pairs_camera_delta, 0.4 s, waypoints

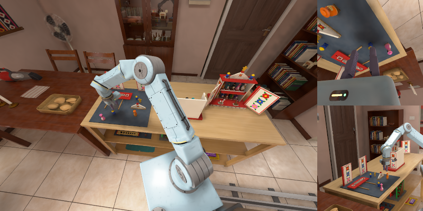R -308 13 718, 1 66 75, -56 63 -54, 29. Base. Head -19 49. Camera 710, 0 -65 -76

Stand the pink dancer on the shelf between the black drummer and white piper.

position x=-114 y=+56 z=+39 rotation rx=-0.3 ry=-17.6 rz=-19.9 | base forward=+0 left=+0 turn_left=+0.0
